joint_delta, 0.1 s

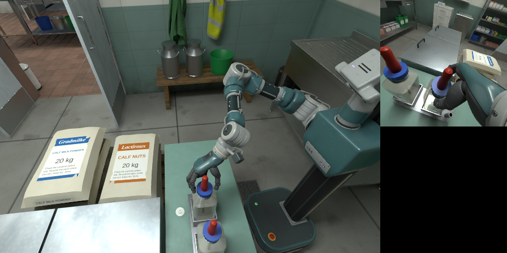R joints 112 30 -103 104 70 -61 100, 588 46 248, 7 39 -92, 99 -16 0, 65, tips 15 7 124, 24 87 125, 7 86 125, -10 40 64, -22 40 58. Torso joints 595. Camera 699 354 890, -14 -69 -71, -97 22 -2

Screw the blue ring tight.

R455537537443636606172500t500500500i500501500m500500500r500500501l500500502
